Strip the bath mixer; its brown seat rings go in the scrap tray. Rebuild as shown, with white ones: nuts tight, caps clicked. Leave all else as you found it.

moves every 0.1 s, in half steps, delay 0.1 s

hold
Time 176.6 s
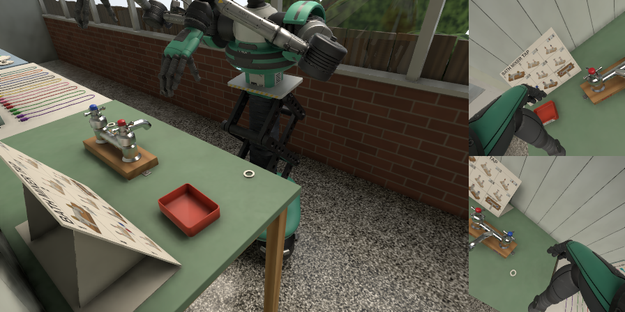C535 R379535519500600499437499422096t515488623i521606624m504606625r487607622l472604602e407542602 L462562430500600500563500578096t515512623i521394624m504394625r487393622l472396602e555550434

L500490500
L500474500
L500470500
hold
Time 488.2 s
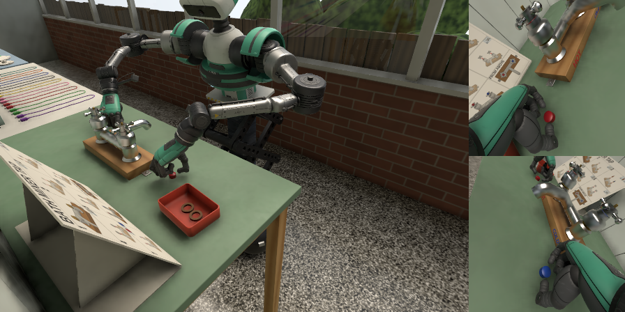C535 R380630496500600500520500402020t516522606i517571608m506544574r490540566l479539560e372573603 L447630417500600500598500520020t517477607i517429608m506456574r490460566l479461560e551580446

R502510501 L500516500
R501506502
R501504502t500501500
hold
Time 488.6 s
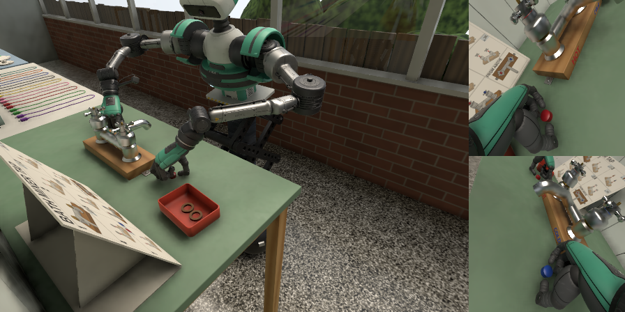C535 R380631496500600500520500402019t516523606i517571607m506544574r490540566l479539560e372574603 L447632417500600500598500520020t516477607i517429607m506456574r490460566l479461560e551580447

hold
Rt501504501i500496501 Lt501495500i500504501
hold
Rt501504500i500496501 Li501505501
Ri500496501 Lt500498500i500505501
Rt500502500i500495501 Li500505500
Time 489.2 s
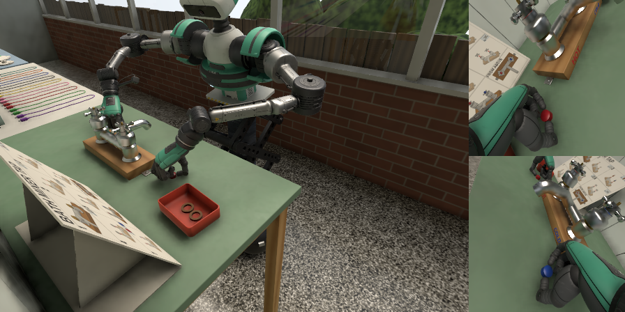C535 R380631496500600500520500402013t517527606i517567607m506544574r490540566l479539560e372574603 L447632417500600500598500520013t517473607i518433608m506456574r490460566l479461560e551580447

Rt500502500 Lt500498500i500505500
Rt500503500i500495500 Lt500497500i500505500
Rt500502500i500498500 Lt500499500i500500501
Rt500500499i500498499m500500499r500500499l500500499 Lt500499499i500501499r500500499l500500499
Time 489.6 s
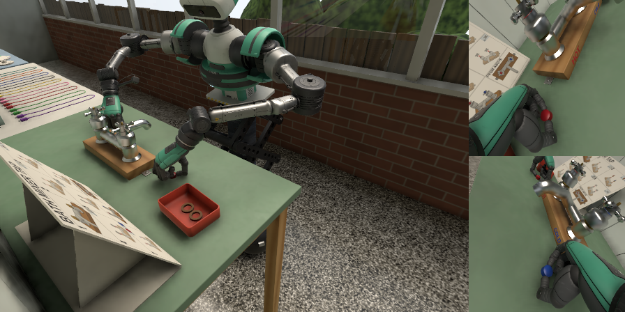C535 R380631496500600500520500402009t517529607i518563608m506544574r490540566l479539560e372574603 L447632417500600500598500520009t517471607i518438608m506456574r490460566l479461560e551580447

Rt500502498i500496498m500500497r500500497l500500497 Lt501497498i501504498m500500497r500500497l501500497
R500496500i501496498 L500498500
R501484502t501504499i501496499m500500497r500500497l501500497 L500486500t501496499i501505499m500500497r500500497l501499497
R500464500i501495499m500500497r500500497l501500498e499484504 L501468502t500496499m500500497r500500497l501500497
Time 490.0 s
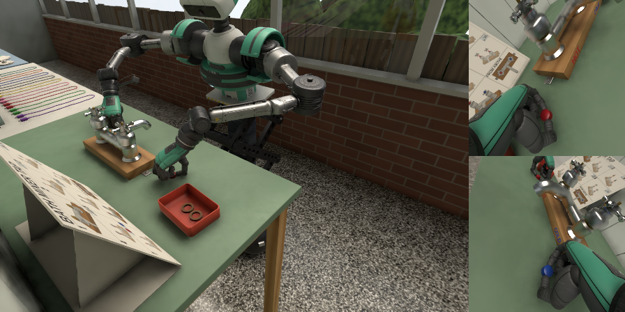C535 R380631496500600500520500402008t517530606i518563607m506544572r490540563l479539557e372574603 L447632417500600500598500520008t518470606i518438607m506456571r490460564l479461557e551580447

R500444500500502500500t500503499m500500497l501500498e501478502 L501450502m500500497r500500497l501500498e501480498
R499424496500504500500m500500497r500500497l500500498e499476498 L497434503500504500500m500500497r500500497l500500498
R499406490500504500500m500500497l500500498 L490414503500506500500t500496498i501505498m500500497r500500497l500500498
R499396482500506500500m500500497r500500497l500500498 L486406508500506500500
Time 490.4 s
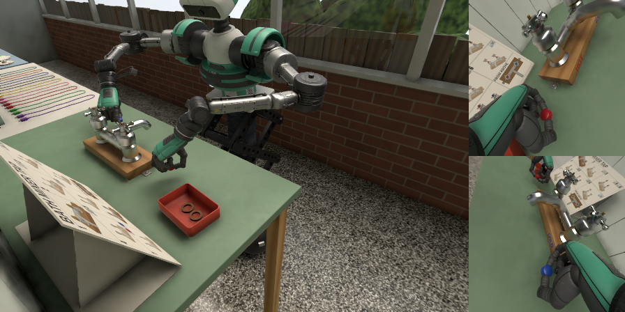C535 R380618496500600500519500402008t518530606i518562608m506544568r490540560l479540554e372569603 L447621417500600500598500519007t518469606i518439608m506456568r490460560l479460554e551576446

R499392473500506500500 L478400510500506500500m500500497r500499497l500499498
R499394461500506500500m500500497r500501498l500501498 L465404516500506500500
R499400451500506500500e495460439 L454410521500506500500
R497410437502506499500 L442422529500506500500m500499498r500499499l500499499e436470487
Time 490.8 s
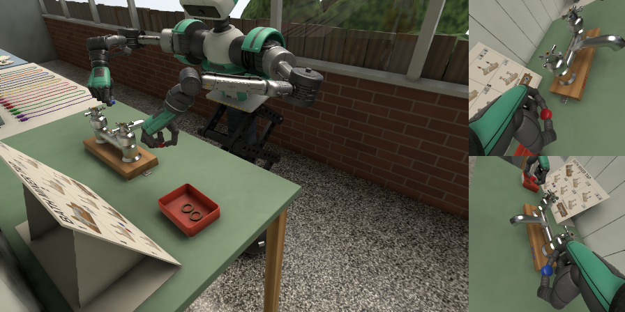C535 R380597489500600500515500401008t518531606i518563608m507544564r491541558l479540552e371563594 L441601419500600500599500514007t518469606i519438608m506456565r490459557l479460552e543572443

R495422422500506500500m500501499r499501499l500501499 L431434534500506500500e431470490
R496446412500506500500 L420452539500506500500e421474493
R497472405 L412470541500506500500r499499499
R496504418499506502500r500502499 L414490541
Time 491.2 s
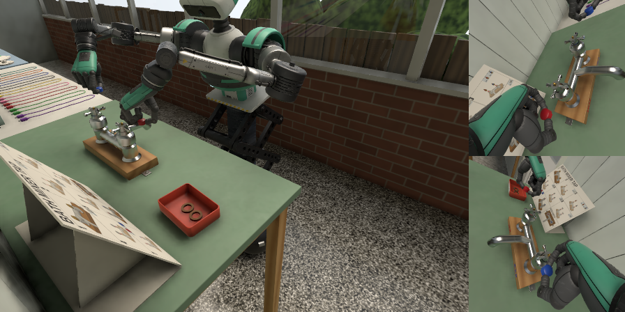C535 R379583473501600501511500401008t518531606i518563608m507545563r490542556l478541551e373556575 L427589426500600500599500510007t518469606i519438608m506455563r490458557l478459551e527566442

R495530437 L425502535500504500500
R498542463498504501500 L449514527
R500540485 L475516515
R501524498 L493514506
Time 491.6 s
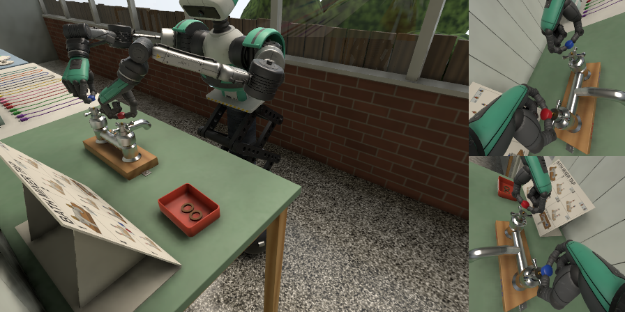C535 R379588462501600500508500400008t518531606i518563608m506545563r490543556l478541551e374558568 L413590433501600500600499508007t518469606i519438608m506455563r490458556l478459551e517567443

hold
hold
L500500500
hold
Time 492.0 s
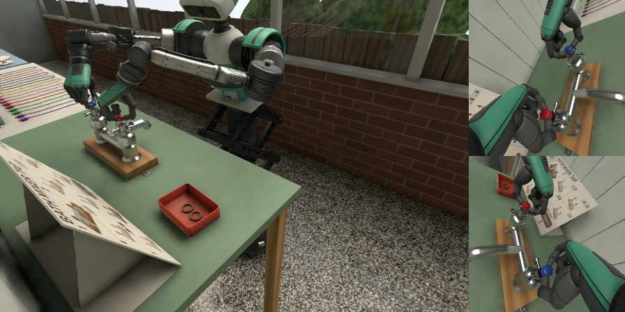C535 R379590462500600500508500400008t518531606i518563608m506545563r490543556l478541551e374559568 L413591433500600500600500508007t518469606i519438608m506455563r490458556l478459551e517567443

R500500500
R500500500 L500498500499502502500
L501498498495502505500
L501498498494500508500
L501498498492500508500
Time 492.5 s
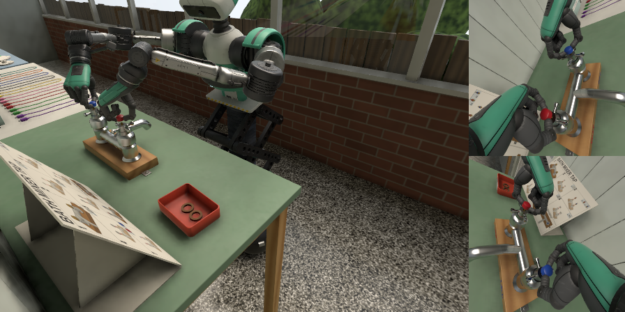C535 R379591462500600500508500400008t518531606i518563608m506545563r490543556l478541551e374559568 L413591433498600498600502507007t518469606i519438608m506455563r490458556l478459551e519568442

L501500498494500508500
hold
L500500500498500501500
hold
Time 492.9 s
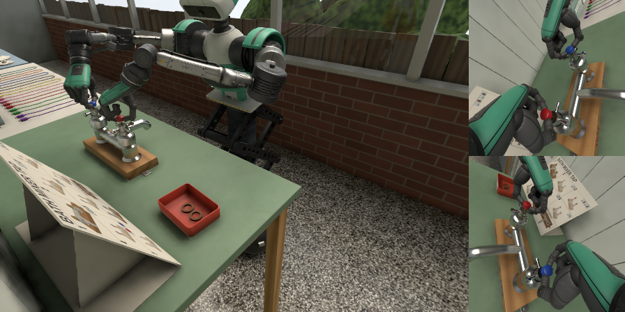C535 R379591462500600500508500400008t518531606i518563608m507545563r490543556l478541551e374559568 L413591432494600495600507507007t518469606i519438608m506455563r490458556l478459551e520568442

hold
L502500501
R500500500495500504500 L502504501
R498502501491500505500 L502508501
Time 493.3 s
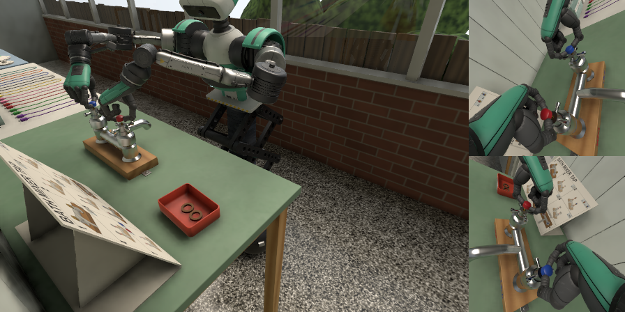C535 R379591461500600500508500400008t518531606i518563608m506545563r490543556l478541551e374559568 L413591432494600494600506507007t518469606i519438608m506455563r490458556l478459551e521568442

R498506501 L501510502
R498508501 L500510500
R500510500e500500506 L500510500
R500510500e500498506 L500510500
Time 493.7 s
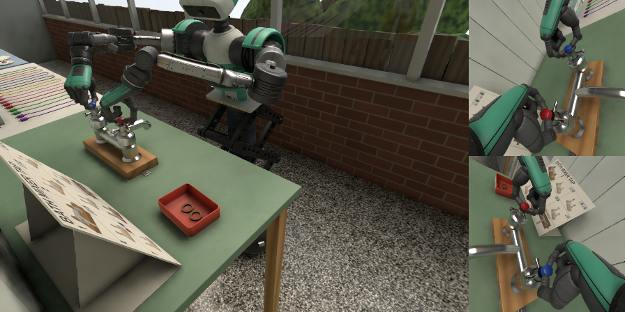C535 R378592461498600496508496400008t518531606i518563608m506545563r490543556l478541551e373560570 L413593432494600494600506507007t518469606i519438608m506455563r490458556l478459551e521569442

hold
R501502502t500502499i501494497
R500500500 L500502500t500498500i500506497r500499500
hold
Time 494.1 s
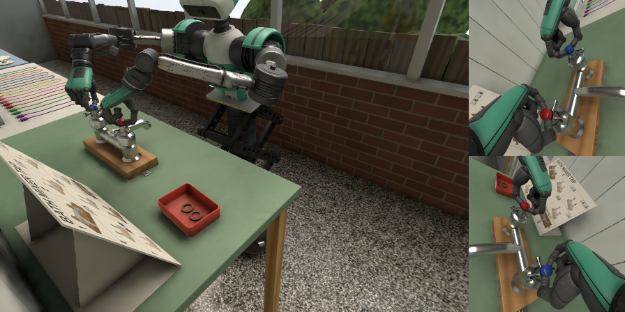C535 R378593461498600496508496400008t518531606i518563608m506545563r490543556l478541551e373560570 L413594432494600494600506507007t518469606i519438608m506455563r490458556l478459551e521570442

hold
hold
L500500500
hold
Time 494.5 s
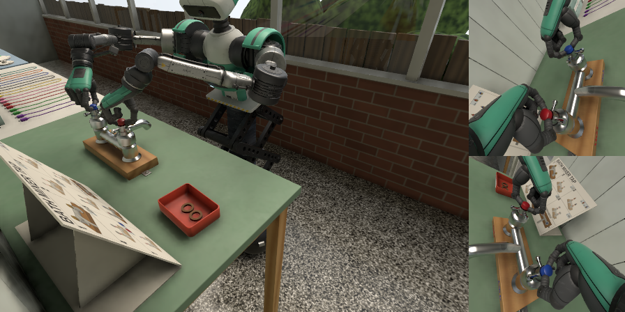C535 R378593461498600496508496400008t518531606i518562608m506545563r490543556l478541551e373560570 L413594432494600494600506507007t518469606i518438608m506455563r490457556l478459551e521569442

L500498500
hold
hold
L502500499
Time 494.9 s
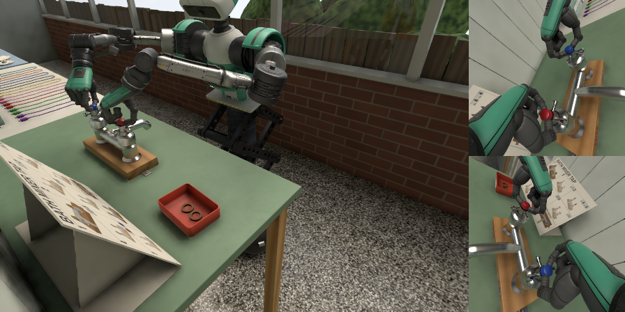C535 R378593461498600496508496400008t518531606i518562608m506545563r490543556l478541551e373560570 L413594432494600494600506507008t518469607i518439607m506455563r490457556l478459551e521569442

Ri501496498 Li501505498
Rt500501500i500498499 Lt500499500i500502500
Rt500499500i500501500 Lt500501500i500499500
Rt500498500i500501500 Lt500502500i500499500
Rt500498500i500502500 Lt500503500i500498499
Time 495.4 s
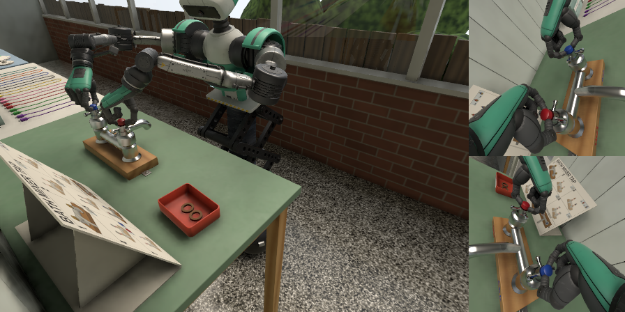C535 R378593461498600496508496400009t518530607i518564608m507545563r490543556l478541551e373560570 L413594432494600494600506507009t518470607i518437608m506455563r490457556l478459551e521569442

Rt500497500i500502500 Lt500503500i500498499
Rt499495501i499505500m500500502r500499501l500499501 L500498500t499506501i499494499m500500502r500501501l500501501
Rt499496500m500499506r500499502l501498503 Lt499506500i499495500m500501506r500502504l500501504
Rm500500506r500498506l500498505 Lt499503500r500501503l500501503
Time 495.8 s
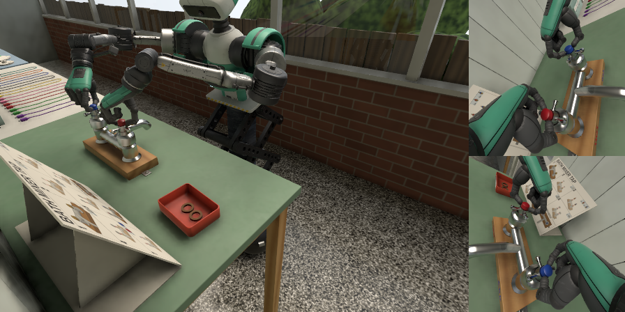C535 R378593461498600496508496400016t518525607i518568608m506545564r490543556l478541551e373560570 L413594432494600494600506507016t517475607i517433607m506455564r490458557l478459552e521569442

Rm500500506r500499504 Lt500500499m500500506r500501506l501501506
R500496500m500500505r500499507l500500502 L501498502m500500506r500501505
R501488502m500499504r500499505l501500502 L501488502r500501505l501501504
R502478501m500499503r500499503 L501476502r500500502
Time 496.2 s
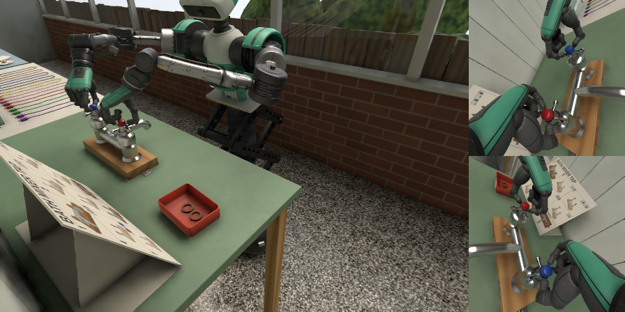C535 R378593461498600496508496400018t517524607i517569608m506544572r490541563l478539556e373560570 L413594432494600494600506507018t517476606i517431607m506456572r490460564l479461558e521569442

R502474501r500500502 L501472502m500500501r500500502e496482501
R502478499r500500501l500500502 L501476504
R500486500 L501486502
Rl500500502
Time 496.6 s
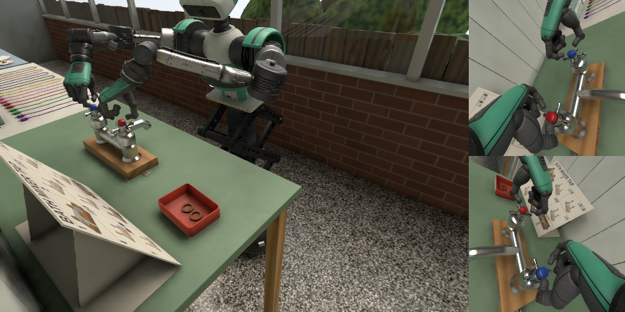C535 R379588461498600496508496400017t517524607i517569608m506543574r490540566l479539558e374558570 L413589433494600494600506507018t517476606i517431607m506456574r490460566l479461559e520566442

hold
hold
Rt500503500i500497500 Lt500497500i500502500
Rt500505500i500495500 Lt500495500i500505500
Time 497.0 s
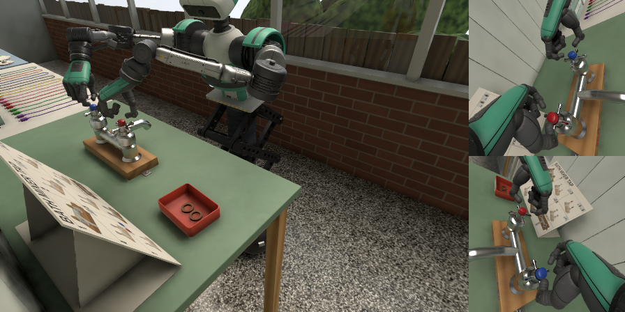C535 R379588461498600496508496400016t517524607i517569608m506543574r490540566l479539559e374558570 L413588433494600494600506507017t517476606i517431607m506456574r490460566l479461559e520567442

Ri500495500
Ri501495500 Li500505500
Rt501502500i501495500 Lt500498500i500505500
Ri501495500
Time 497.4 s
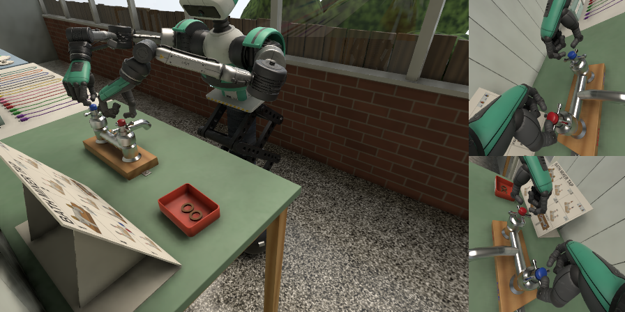C535 R379588461498600496508496400008t517529607i518562608m507543574r490540566l479539559e374558570 L413588433494600494600506507009t517471606i518437608m506456574r490460566l479461559e520567442

Rt500503500i500495500 Lt501498500i501505500
Rt499503500i500495500 Lt501497500i501505500
Rt500504500i501495500 Lt500497500i500505500
Rt500504500i501494500 Lt499496500i500505500
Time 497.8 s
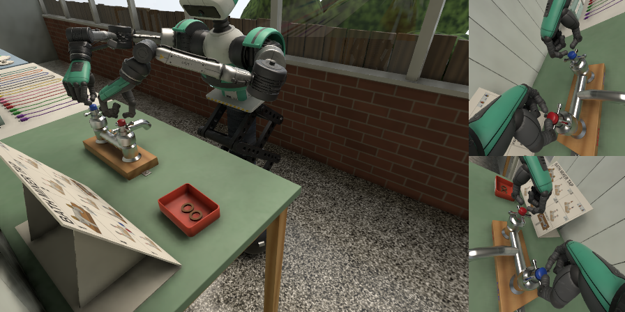C535 R379588461498600496508496400002t517533607i519556608m507543574r490540566l479539559e374558570 L413588433494600494600506507003t518468606i519443608m506456574r490460566l479461559e520567442

Rt500504499i501495499 Lt500496500i501505500
Li501505500
Rt500503500 Lt500497500
Rt500503500 Lt500497500
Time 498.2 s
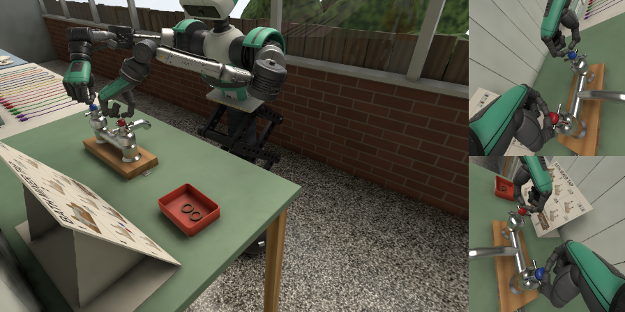C535 R379588461498600496508496400000t517537606i520552608m507543574r490540566l479539559e374558570 L413588433494600494600506507000t518463607i519448608m506456574r490460566l479461559e520567442

Rt500503500 L501500502t500497500
R500504500t500504500 L501506502t500496500
R500510500t500505500 L500512500t500495500
R500516500t500501499i500498499 L500516500t500498499i500502499
R500518500t500502498i500497498m500500498r500500498l500500498 L500516500t500498498i500504498m500500497r500500497l500499498
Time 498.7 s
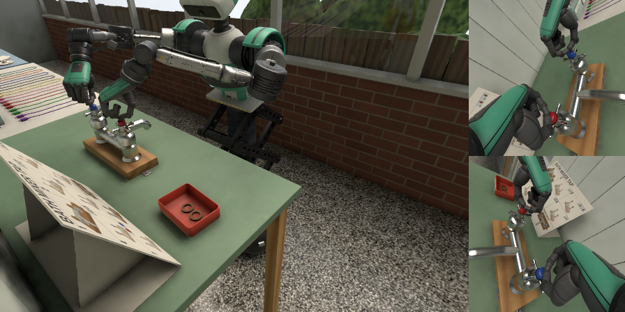C535 R379589461498600496508496400000t517541607i519552608m507543574r490540566l479539559e374559570 L413590433494600494600506507000t517460607i519448608m506456574r490460566l479461559e521567442

R500520500t501504497i501494497m500500497r500500497 L500520500t501492495i501509495
R500522500t502511494i502489494m500500497l501500497 L499524498t502485491i503514491m500500497r500500497l501500497
R498522501t503517490i503484490m500500497r500500497 Lt503483489i503516489m500500497r500500497l501500498
R500520500502500499500i503484490m500500497r500500497l501501498 Lm500500497l501499498
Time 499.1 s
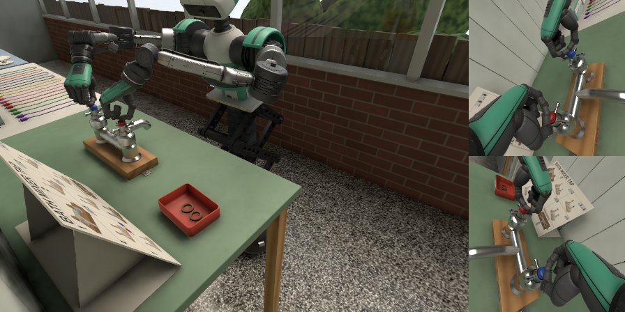C535 R379590461498600495508495400000t517541605i520551606m507543571r490540563l479539557e373559570 L413591433493600494599507507000t516459605i521450606m506456571r490460563l479461557e521568442

Rm500500497r500500497l500501498 Lm500500497r500500497l500500498
Rm500500497r500500497l500500498 Lm500500497r500500497l500500498
Rm500500497r500500497l500500498 Lm500500497l500500498
Rm500500497l500501498 Lm500500497r500499497l500499498
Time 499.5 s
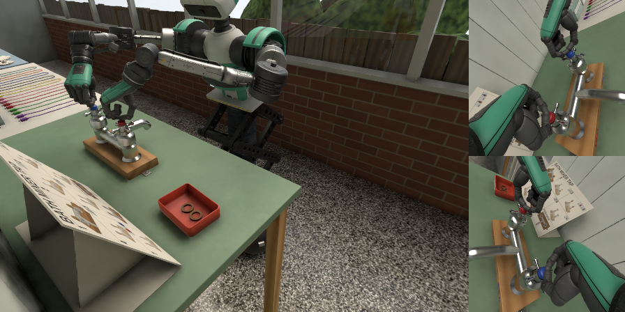C535 R379590461498600494507494400000t517541605i520551606m507543567r490540560l479540554e373560570 L413591433493600494599508507000t516459605i520450606m506456567r490460559l479460554e521568442

R498518499r500500498l500500498 Lt504484490i503515490
R498508499t502507498i501493498m500500501r500500501l500500501 L499510496t503493499i501506498m500500501r500500501l500500501
R498496499t499487508i497514507m500500506r500500502l501499504 L499496496t499512508i497484508m500502504r500501504l501501504
R498482499t498470510i496529509r500500505l500499504 L497482497t498526510i497468510m500500509r500500508l500501503
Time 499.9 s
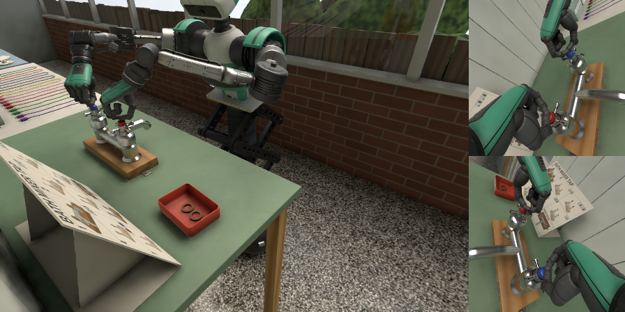C535 R379590461499600495508495400000t517541606i520551607m507543566r491540559l479540553e373559570 L413591433494600494600507507000t516459606i521450607m506456565r490460559l478460553e521568442

R500470500t496471509i496528508m500500506 L499470498t498530509i496470508m500500507r500500506
R503462503t498476504i497523504m499500504r500499503l500500502 L502464501t498523504i496478503m500499505l500500502
R505454511t499491500i499510501r500500502e504474505 L510454506502500499500t499511501i498492500r500500502
R514450534502500499500t500497500i500504500r500500502l500500502 L528452519t500504500
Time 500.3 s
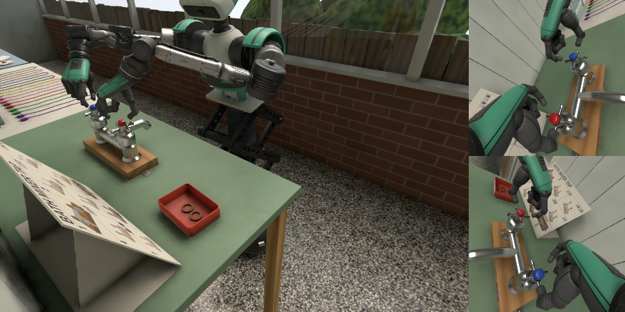C535 R379584462499600496508496400037t514510616i515583617m506543573r491539563l479539557e374556570 L413585433494600494600506507037t514489616i516417617m506457574r490460565l478460557e519565442

R524448556t501500500l500500502 L550448530503500497500t501501500l500500502
R533450574504502499500r499500502 L567450539505500495500e548476499
R536452583r499501501 L577452545505500495500
R537458587503500497500 L579456546505500495500
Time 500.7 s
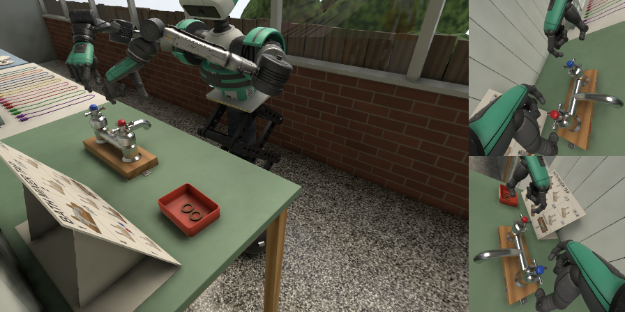C535 R384574473499600497507497400039t515509616i515584616m506543574r490540566l478539559e373553580 L423574439496600497600504507040t515491616i515415616m506457574r490460566l478460559e528561442

R536462583503500497500 L577460545505500495500
R528470569506500498500 L564470536505500495500
R521478552 L549480528
R512490528 L527490513503500497500
